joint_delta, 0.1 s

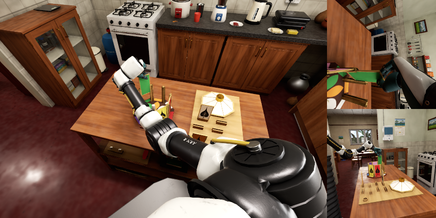R joints 42 1 63 -32 -64 -6, 657 -345 1029, 3 -57 -82, 100 -4 6, 0, tips 15 37 124, 23 52 125, 6 52 125, -10 43 56, -22 42 51. Torso joints 444. Base. Head -35 50. Camera 56 -48 1542, 52 -37 -77, -58 -82 0

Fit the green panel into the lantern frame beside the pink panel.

R483501448481559542499t502515494i498492496m499493496r500500500l500500500 B500500500
